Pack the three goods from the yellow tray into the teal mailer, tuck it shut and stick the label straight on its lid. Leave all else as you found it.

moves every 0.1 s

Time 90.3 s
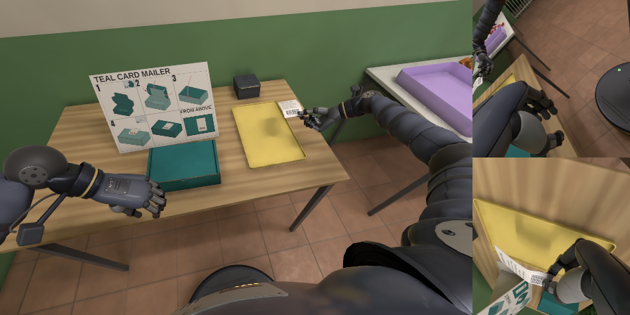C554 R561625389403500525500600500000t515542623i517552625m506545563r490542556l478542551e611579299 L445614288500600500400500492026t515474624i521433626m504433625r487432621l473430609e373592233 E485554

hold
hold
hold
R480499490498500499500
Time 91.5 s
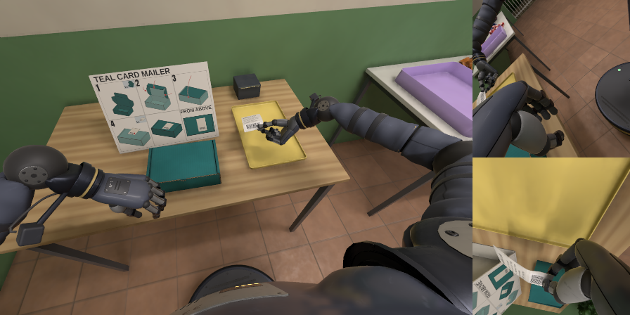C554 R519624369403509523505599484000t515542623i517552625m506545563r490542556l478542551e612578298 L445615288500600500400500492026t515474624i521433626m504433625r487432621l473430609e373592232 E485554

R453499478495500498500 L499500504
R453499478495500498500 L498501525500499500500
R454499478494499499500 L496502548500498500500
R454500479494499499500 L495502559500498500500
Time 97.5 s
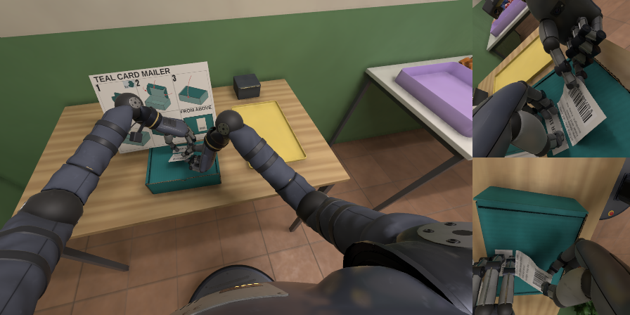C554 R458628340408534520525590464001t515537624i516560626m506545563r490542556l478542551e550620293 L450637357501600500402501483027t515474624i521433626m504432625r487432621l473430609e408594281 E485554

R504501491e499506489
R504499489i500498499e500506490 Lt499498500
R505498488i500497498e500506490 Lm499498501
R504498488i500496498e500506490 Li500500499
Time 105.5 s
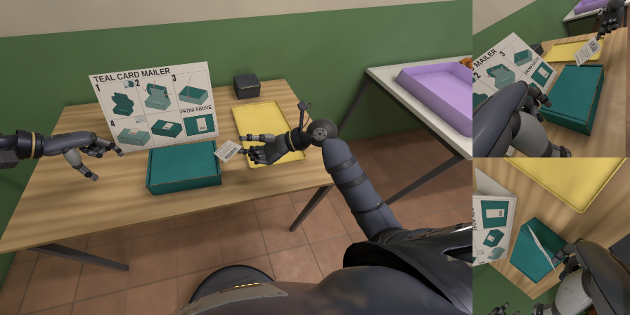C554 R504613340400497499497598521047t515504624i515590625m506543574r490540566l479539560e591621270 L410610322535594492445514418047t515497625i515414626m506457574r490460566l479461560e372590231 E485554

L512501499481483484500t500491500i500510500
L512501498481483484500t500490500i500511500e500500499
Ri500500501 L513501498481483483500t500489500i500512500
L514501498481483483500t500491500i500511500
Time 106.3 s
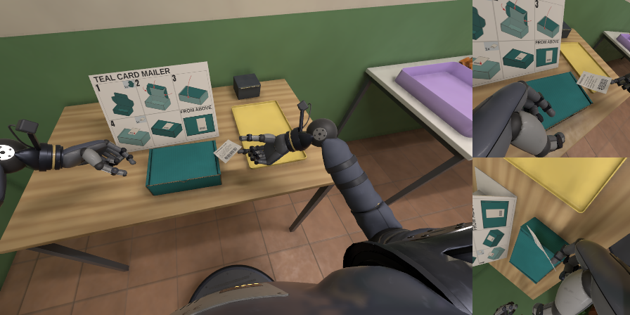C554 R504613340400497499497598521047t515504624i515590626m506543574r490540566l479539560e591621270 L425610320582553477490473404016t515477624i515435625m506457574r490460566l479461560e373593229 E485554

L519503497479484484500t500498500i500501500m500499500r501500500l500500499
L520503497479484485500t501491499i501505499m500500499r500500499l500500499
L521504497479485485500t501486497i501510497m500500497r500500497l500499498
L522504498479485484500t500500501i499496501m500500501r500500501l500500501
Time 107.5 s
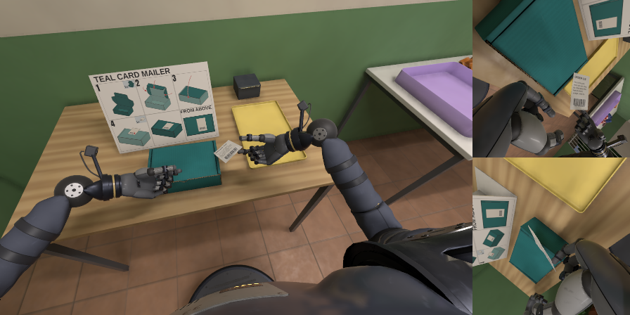C554 R504613340400497499497598521047t515504624i515589625m506543574r490540566l479539560e591621270 L457615319594481527489405471012t515473625i515434626m506456574r490460566l478461560e378602224 E485554

L529509500477487485500
Ri500500501 L530510502477487484500
L531511502477487484500
L532512503477488484500
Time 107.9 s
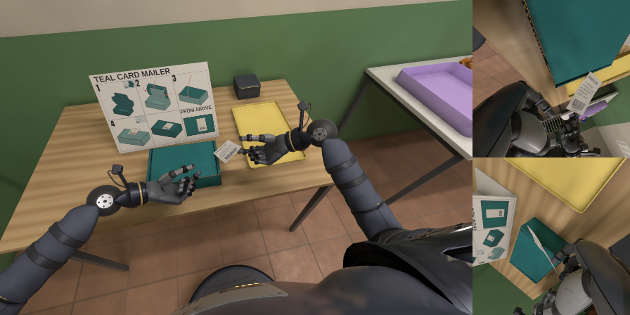C554 R504613340400497499497598521047t515504624i515590626m506543574r490540566l479539560e591621270 L470620321581474553469405501012t515473625i515434626m506456574r490460566l478461560e383607226 E485554

L533513504477489484500
L532513505477489485500
Ri500499499 L528511505480490487500
L526509504483492488500e528523501
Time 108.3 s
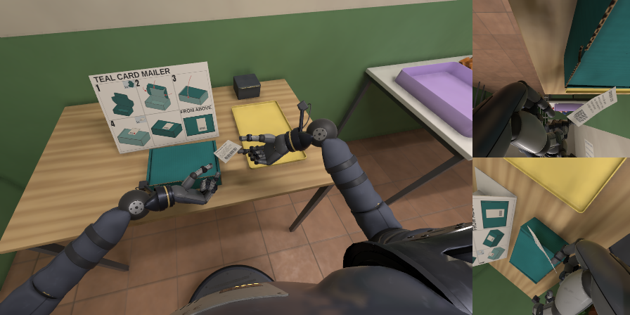C554 R504613340400497499497598521047t515504624i515589626m506543574r490540566l479539560e591621270 L483625324566477572447418522012t515473625i515434626m506456574r490460566l478461560e392615230 E485554

L520507503487494491500e539529490
Ri500501500 L509504501493497496500e528520490
L501501500498499499500
hold
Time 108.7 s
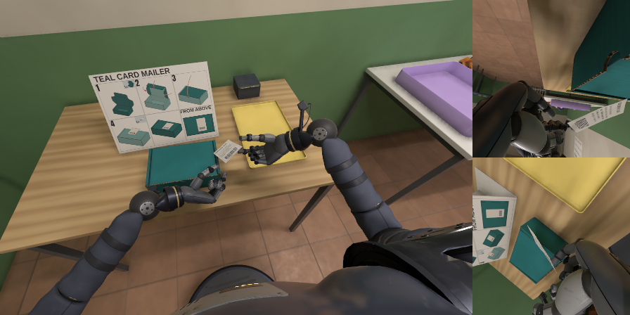C554 R504613340400497499497598521047t515504624i515589625m506543574r490540566l479539560e590621271 L486626325561480576441424527012t515473625i515434626m506456574r490460566l478461560e402623227 E485554

hold
L500500500
hold
hold
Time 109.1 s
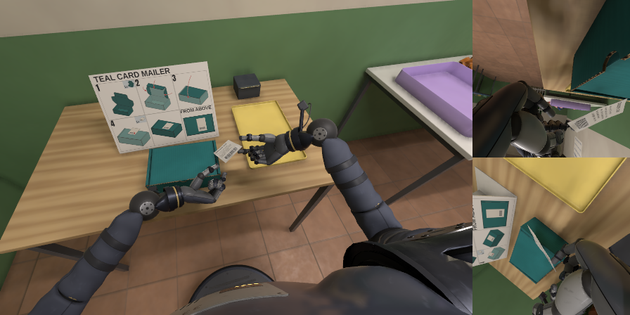C554 R504613340400497499497598521047t515504624i515589625m506543574r490540566l479539560e590621271 L486626325561480576441424527012t515473625i515434626m506456574r490460566l478461560e402623227 E485554

hold
L506500509e510504508
L512500519e518507516
L513499523e518506520
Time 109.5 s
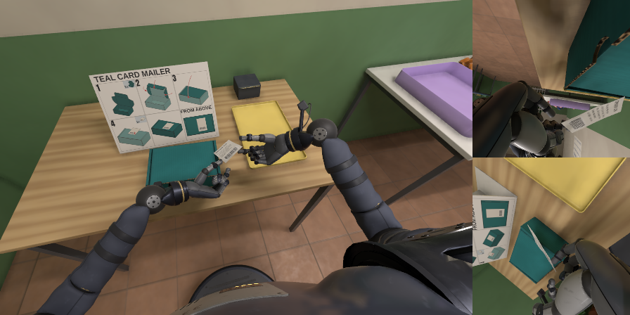C554 R504613340400497499497598521047t515504624i515589625m506543574r490540566l479539560e591621271 L490626330561480576441424527012t515473625i515434626m506456574r490460566l478461560e407624231 E485554

L511500520
L508500516
L506499511
L503499506
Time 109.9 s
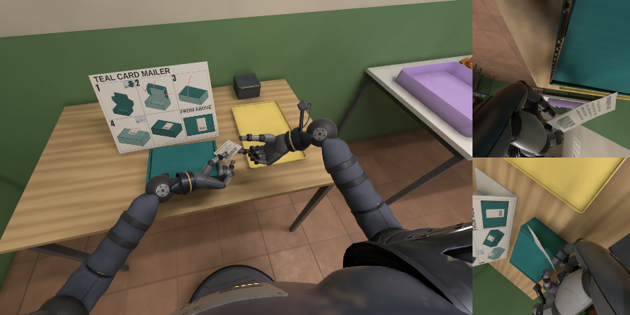C554 R504613340400497499497598521047t515504624i515589625m506543574r490540566l479539560e591621270 L493626337561480576441424527012t515473625i515434626m506456574r490460566l478461560e412625237 E485554

hold
L500500500
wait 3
Lt500494500i500506500
hold
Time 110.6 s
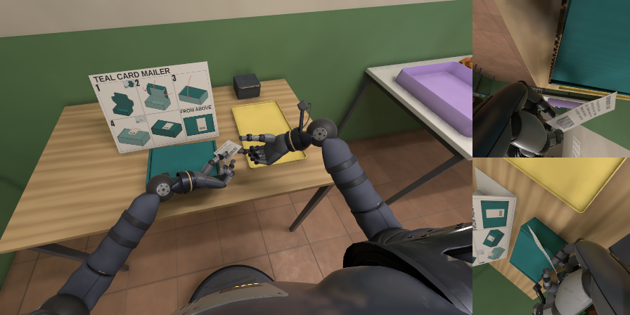C554 R504613340400497499497598521047t515504624i515589625m506543574r490540566l479539560e591621270 L493626337561480576441424527008t515470625i515437626m506456574r490460566l478461560e412625238 E485554

Ri500499500 Lt500494500i501506500
Lt500495500i501506500
Lt500495500i501506500
Lt500495500i501506500
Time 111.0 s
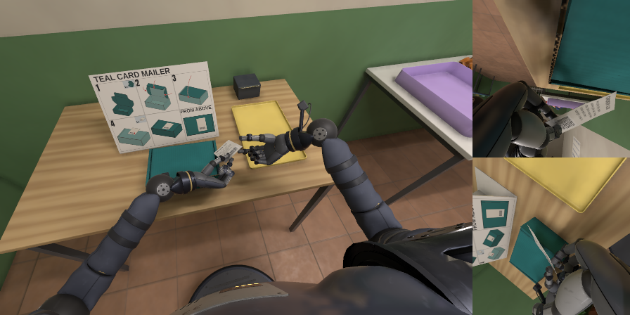C554 R504613340400497499497598521047t515504624i515589625m506543574r490540566l479539560e591621270 L493626337561480576441424527000t515463625i516444626m506456574r490460566l478461560e412625238 E485554

Lt500495500i501506500
Lt500495500
Lt500497499i500505499
Ri500501500 Lt501492497i501509497m500500498r500500498l501500498
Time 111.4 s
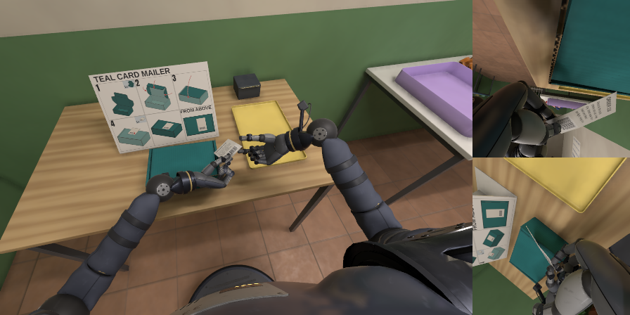C554 R504613340400497499497598521047t515504624i515589625m506543574r490540566l479539560e591621270 L493626337561480576441424527000t515461625i517448626m506456574r490460566l478461560e412625238 E485554

Lt501487495i502513495m500500497r500500497
Lt502486495i503514495m500500497r500500497l501500497
Lt501486495m500500497r500500497
R502499501 Lm500500497r500500497l501500497
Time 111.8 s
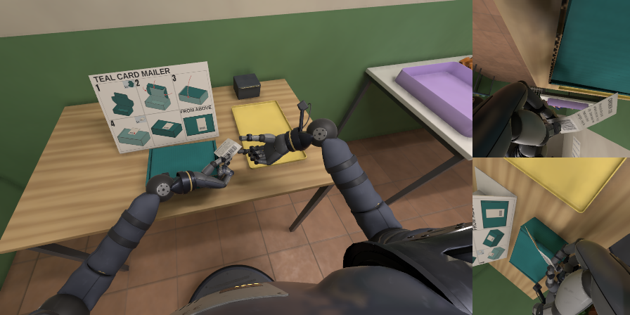C554 R504613340400497499497598521047t515504624i515590625m506543574r490540566l479539560e591621270 L493626337561480576441424527000t516460624i520450625m506456570r490460562l479461556e412625238 E485554

R507498502 Lm500500497r500500497
R512496504i500499500 Lm500500497r500500497l500500498
R518495506 Lt501487495m500500497r500500497l500500498
R523495508500500500500
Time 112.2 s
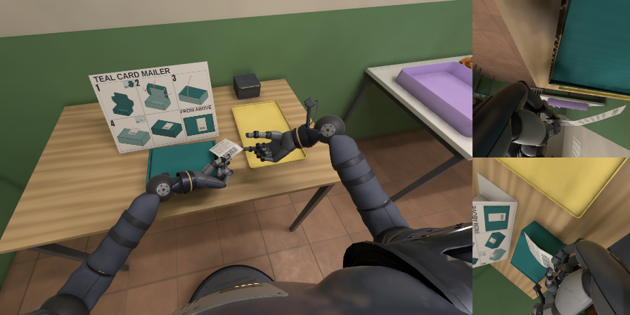C554 R510611342400497499497598521047t515504624i515590625m506543574r490540566l479539560e593619271 L493626337561480576441424527000t515460624i520450625m506456566r491460559l479461553e412625238 E485554

R529496509 Lt502487495i499512495m500500497r500499498l500499498
R526496508
R513498504
Lt505487495m500499498r499499499l500499499
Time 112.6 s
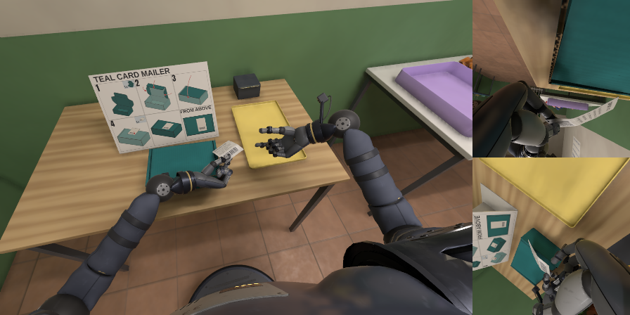C554 R518610345400496499496598521047t515504624i515590625m506543574r490540566l479539560e597617270 L493626337561480576441424527000t514460624i517450625m506456564r491459557l479460552e411625238 E485554

hold
hold
Lr500498499l500499499
hold
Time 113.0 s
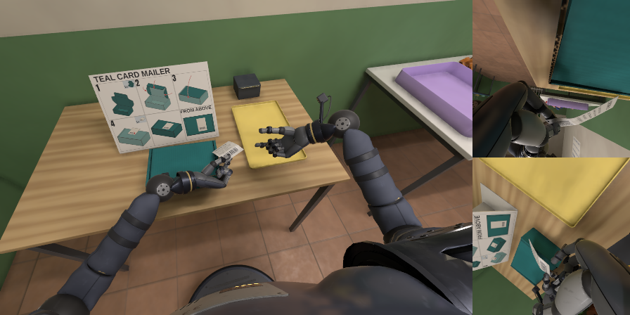C554 R518610345400496499496598521047t515504624i515590625m506543574r490540566l479539560e597617271 L493626337561480576441424527000t514460624i517450625m506455562r490458556l478459551e412625238 E485554

Rt500498501i501502501m500500504r500500501
R500500500t500493501i503508501m499503520r500498512l501499504
Rt500488500i504512500m498524542r498512541l501501526
Rt500487499i505510499m498555544r497546553l497524546
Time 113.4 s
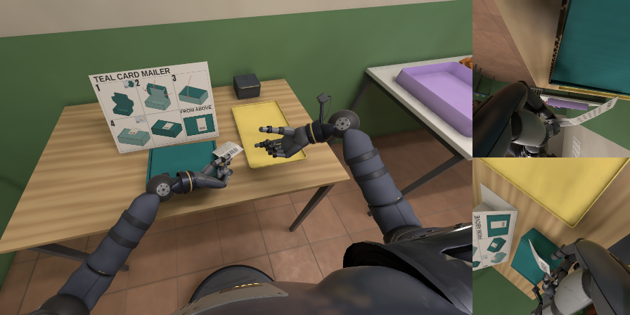C554 R518610345400496499496598521069t515494625i518600626m505555609r489543596l480537578e597617271 L493626337561480576441424527000t514460624i517450625m506455562r490457556l478458550e412625238 E485554

Rt500491498i503508498m499552527r497564539l492559538
Ri502504499m500534507r499552513l492561515
Rm500516500r501522500l497536497 Lt504488495i502512495
Rr500509498l500512495 Li502511495
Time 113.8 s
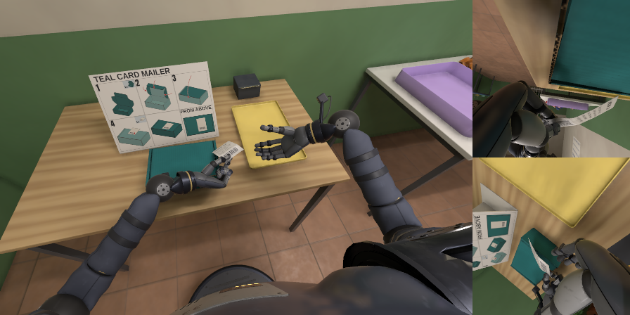C554 R518610345400496499496598521096t515488623i521606624m504604626r488602622l472599605e597617271 L493626337561480576441424527000t514460624i517450625m506455562r490457556l478458550e412625238 E485554

Rl500506497
Rl500504498
Rt500509501i500496501m500497499r500496500l500500501 L500499500
Rt500517501i500488501m500489499r500488500l501492504 L500496500e508504497
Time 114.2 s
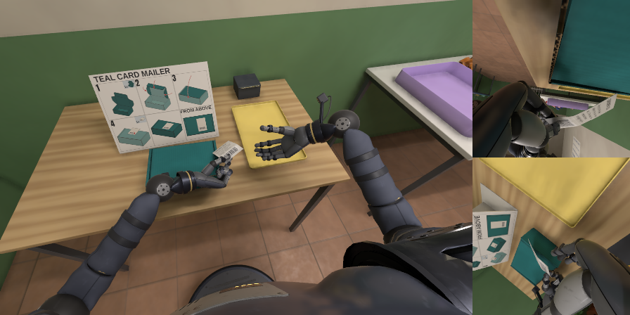C554 R519610345400496499496598521095t515493624i521602625m504603625r487603622l472602603e597617270 L493626337561480576441424527000t514459623i517450625m506455562r490457556l478458550e412625238 E485554

Rt500515501i500487501m500488500r500488500l501492504 L500492500500501501500e514506496
Rt500513500i500489500m500487500r500488500l500489504 L498489500500505505500t505487496i502512495e504500507
R499500500501499500500t500514500i500489500m500487500r500488500l500488503 L493488502500510509500
R491501504509491500500t500514500i500489500m500488500r500488500l500487501 L478491505501512511500
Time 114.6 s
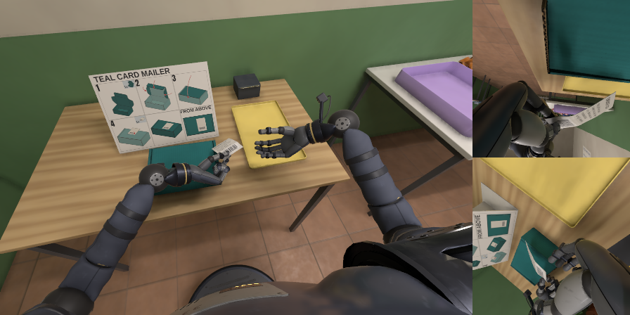C554 R518610345400496497496597523058t515512624i521586626m504586625r487586622l473584611e597617271 L491621337570486570452419532000t515459624i517449625m506455562r490457556l478458550e412625241 E485554

R483502507518483500500t500513500i500489500m500488500r500488500l499492499 L463494506501513512500
R480502508522479500500t500510500i500489500m500488500r500488500l499496498 L456496506500514512500
R480501508522479500500t500508500i500488500m500488500r500488500l499492499 L455497507500514512500
R480501508522479500500t500499500i500498500m500499500r500495500l500495500 L456498507500513512500
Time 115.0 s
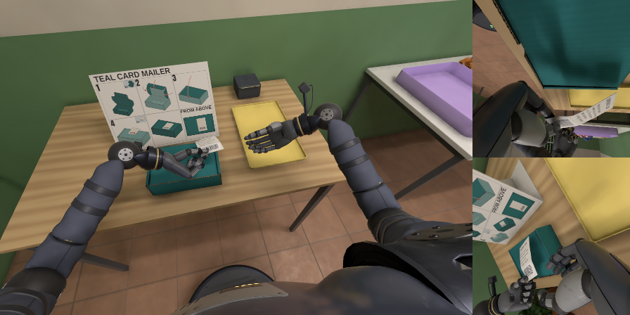C554 R510611347406502466484585550032t515524624i521571626m504571625r487571622l472574609e592616280 L473620339584500554475412539000t515459624i517449625m506455562r490457556l478458550e400615249 E485554

R480501507522479500500t500505499i500496499m500499500r500495500l500493500 L456498506500512511500
R479501507522480499500t500499500i500498500 L458500503500511509500
R478500506522480499500t500504499i500495499m500497499 L461503500501509508500
R479500506522479500500t501506498i500495499m500497499 L464505497501508507500
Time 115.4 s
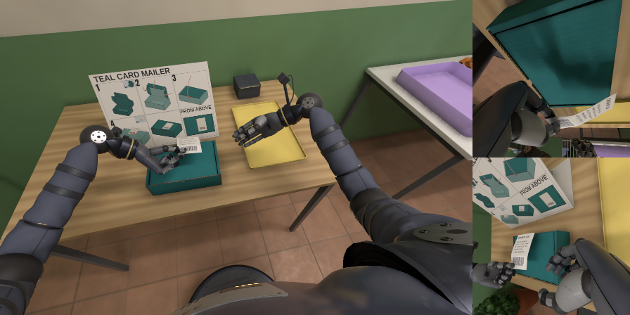C554 R501612349421519441465565567028t515526624i521568625m504571625r487568622l472570609e583614291 L455622339591511540493409541000t515459624i517449625m506455562r490457556l478458550e393606253 E485554

R479500506523479500500t500499500i500499500m500501500 L468506496500506506500
R479500506523479500500t500501500i500499500m500500501 L481504498500503504500
R479500505522479500500t500504500i500498500m500499501 L494502499
R479500505522480499500t500499501i500500501
